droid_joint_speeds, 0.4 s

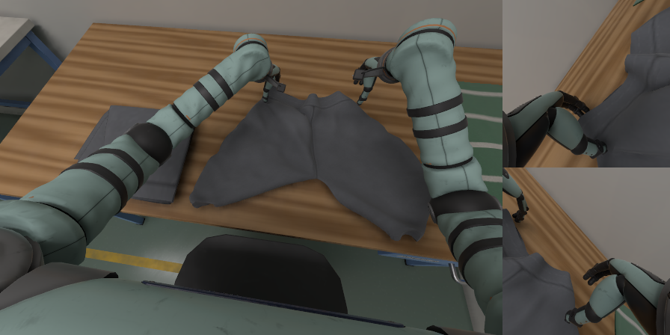R joints 47 30 -14 102 62 -116 69, 591 -205 898, 0 0 -100, 100 -2 0, 57, tips 12 5 105, 18 74 105, 3 74 106. L joints 61 17 -34 73 50 -85 52, 636 29 824, 0 0 -100, -95 31 0, 54, tips 13 -6 105, 18 -73 105, 3 -73 105. Torso joints 204. Base. Head 8 55. Camera 152 9 1302, 41 8 -91, 14 -99 -3

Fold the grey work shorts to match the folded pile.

[0.00, 0.00, 0.00, 0.00, 0.00, 0.00, 0.00, 0.29, 0.000, 0.000, 0.000, 0.000, 0.000, 0.000, 0.000, 0.000, 0.000, -0.02, -0.01, -0.02, -0.05, -0.04, 0.08, -0.03, 0.33, 0.000, -0.003, 0.000, 0.000, 0.004, 0.000, 0.000, 0.004, 0.000, 0.000, 0.000, 0.000, 0.000, 0.00, 0.00]
